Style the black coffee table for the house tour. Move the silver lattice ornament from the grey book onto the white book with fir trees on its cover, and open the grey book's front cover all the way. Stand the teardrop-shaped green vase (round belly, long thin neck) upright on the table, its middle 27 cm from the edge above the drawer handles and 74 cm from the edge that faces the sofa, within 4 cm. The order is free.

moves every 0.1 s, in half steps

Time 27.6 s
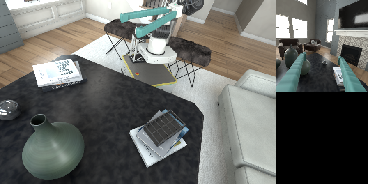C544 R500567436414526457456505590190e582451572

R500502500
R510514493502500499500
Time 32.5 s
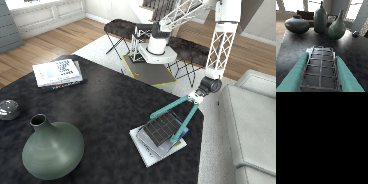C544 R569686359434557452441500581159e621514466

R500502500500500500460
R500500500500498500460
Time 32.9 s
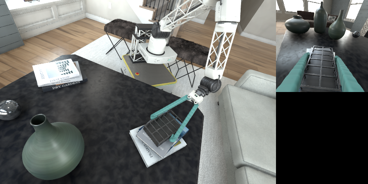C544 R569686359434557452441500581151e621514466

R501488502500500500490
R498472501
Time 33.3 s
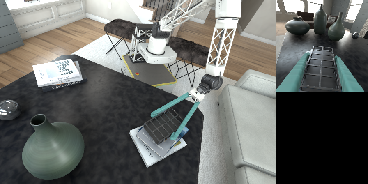C544 R568681359434557451441500580151e619510469

R484458512
hold
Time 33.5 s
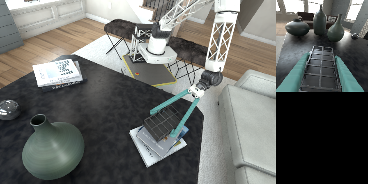C544 R566675361435558451440500580151e617505472

hold
hold
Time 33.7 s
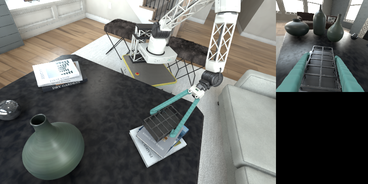C544 R566675361434557452441500581151e617506472

hold
hold
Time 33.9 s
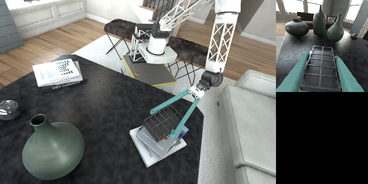C544 R566675360434557451441500581151e617506472

R473494514
R443488531502502499500
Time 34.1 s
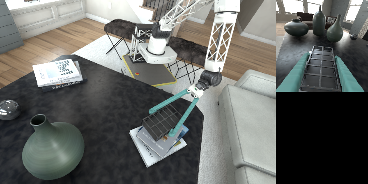C544 R562675362434557451441500581151e616505472

R420486543500504497500
R410488550502506499500
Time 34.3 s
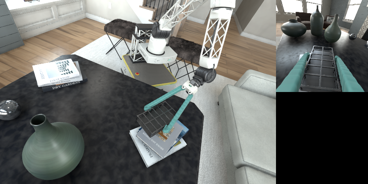C544 R553673367434557452442501581151e611502474

R403488553503506500500
R401490554503506500500
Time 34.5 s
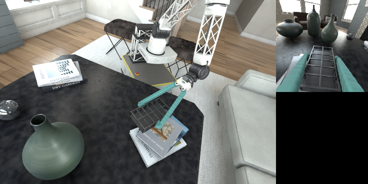C544 R543672373433558453442500582151e604499476

R401492554503508500500
R402494556501508502500
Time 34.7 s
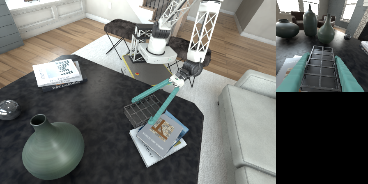C544 R532671378432558454444500583151e598496478

R402494556501508502500
R401494554
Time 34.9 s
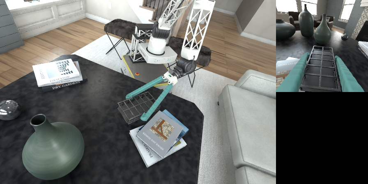C544 R522671384431557455446500584151e592494479

R401496554502506499500
R401498554502508499500
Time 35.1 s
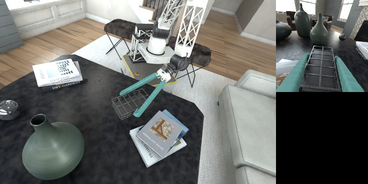C544 R511670390431558456447501585151e584492481

R401498554501508502500
R402498556501506502500
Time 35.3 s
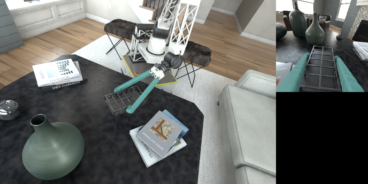C544 R501670395430558458448500586151e578491482

R402498556501506502500
R402498556501506502500
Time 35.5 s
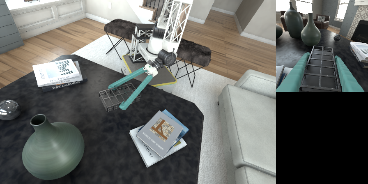C544 R493670400430557458449500586151e570490484

R401500554503508500500
R401500554
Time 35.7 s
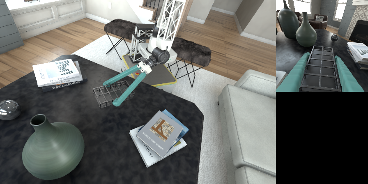C544 R479670407429558460451500587151e563489486

R401500554500506500500
R402500556500506500500
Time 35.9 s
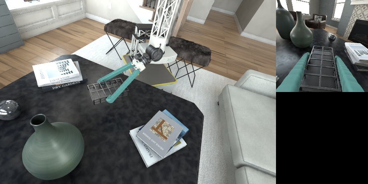C544 R469670412428558461452501588151e555489488

R402500556501508502500
R403500553
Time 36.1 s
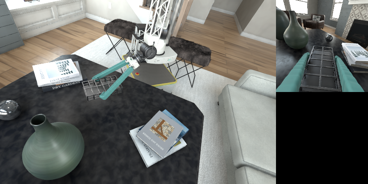C544 R458670418427558462454500589151e547488490

R403500553501506502500
R402500556500506500500
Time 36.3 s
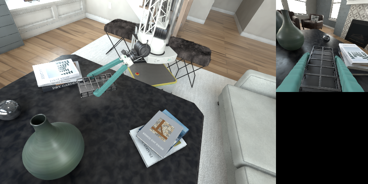C544 R448670424427557463455500589151e540488493

R402500556500506500500
R402500556503506500500
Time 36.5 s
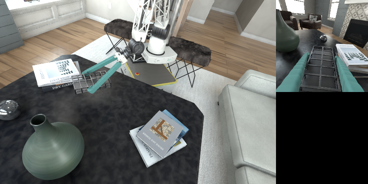C544 R437670430426558464456500590151e532488497

R402498556503508500500
R403498553
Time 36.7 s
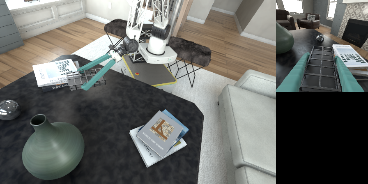C544 R427670435426558466459500591151e525488500

R403498553500506500500
R401500554500506500500
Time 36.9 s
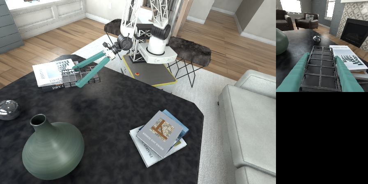C544 R419670439426558467459500591151e518488504

R402498556501506502500
R402500556501506502500
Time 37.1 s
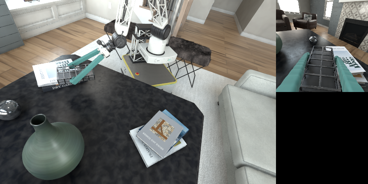C544 R406670447425558469461500592151e511489509

R404500555501506502500
R401500554500506500500
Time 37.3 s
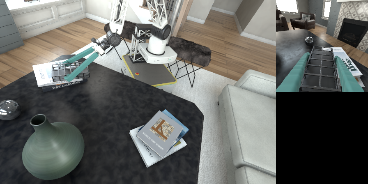C544 R398670451424558470462500593151e504490513

R404498555500506500500
R404500555501506502500
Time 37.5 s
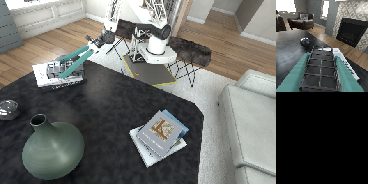C544 R385670458424558471464500593151e498491517

R404502555501506502500
R404506552501506502500
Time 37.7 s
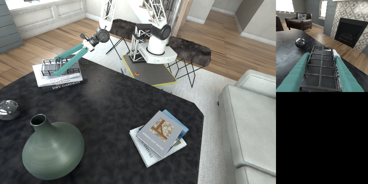C544 R374671464423558472466500594151e492492521

R413512548500506500500
R426520541
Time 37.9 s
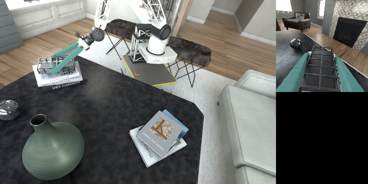C544 R365673469423558474468500595151e486494525

R448530530
R465538520501504502500
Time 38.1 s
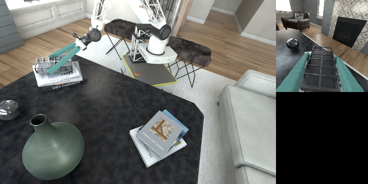C544 R360676472423558474468500595151e481497526

R484538509
R497530502500502500500
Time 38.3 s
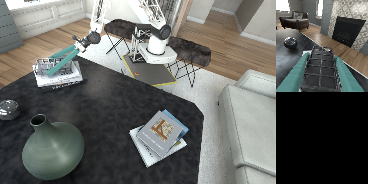C544 R358680472422557475469499595151e477501524

R503516500
hold
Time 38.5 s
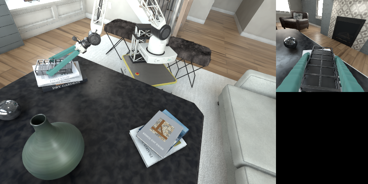C544 R358681472422557475469500595151e476503524

R501502502
hold
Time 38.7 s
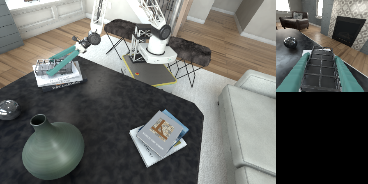C544 R358681472422557475469500595151e476502524

R500504500500498500529
hold
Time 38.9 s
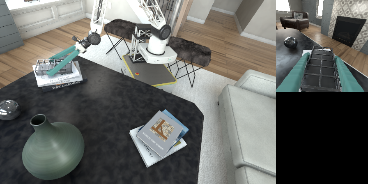C544 R358681472422557474469500595151e476502524

hold
hold
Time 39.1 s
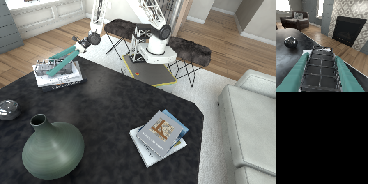C544 R358681472422557474468500595157e476503524

hold
hold
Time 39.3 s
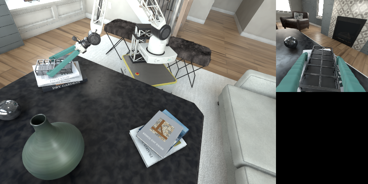C544 R358681472422557474468500595178e476503524

hold
hold
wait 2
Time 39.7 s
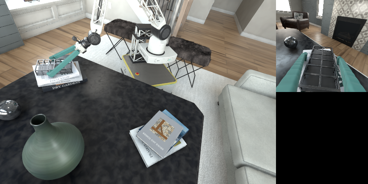C544 R358681472422557474468500595180e476503524

R507476503
R512450503
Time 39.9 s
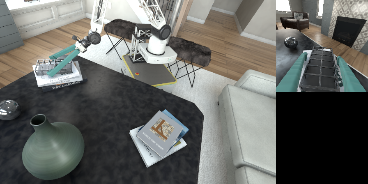C544 R359680472422557474468500595180e477501525

R520424498
R528418487
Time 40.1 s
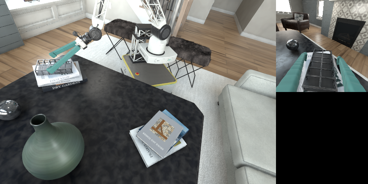C544 R361670472422557474468500595180e482496528

R537414466500498500500
R542426442502494499460
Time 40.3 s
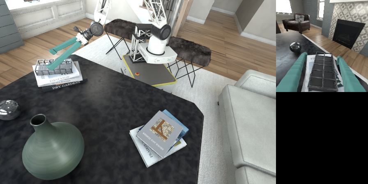C544 R366661468422557473467500594180e490489530

R545442423502492499460
R550452412500492500460
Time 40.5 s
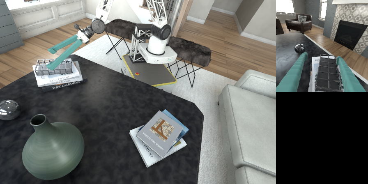C544 R371655459423558472465499594174e497485529

R555464409500492500460
R555466409498490501460
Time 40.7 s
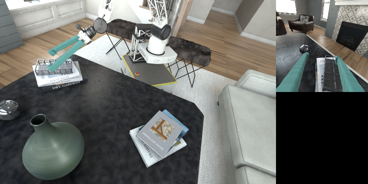C544 R377651449424557470462499593157e503483527

R554470407497490500460
R554472407499490498460
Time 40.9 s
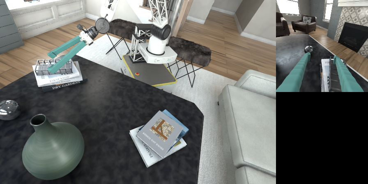C544 R382648439425557467460499591139e508482524

R557472407500490500462
R557472407498490501500
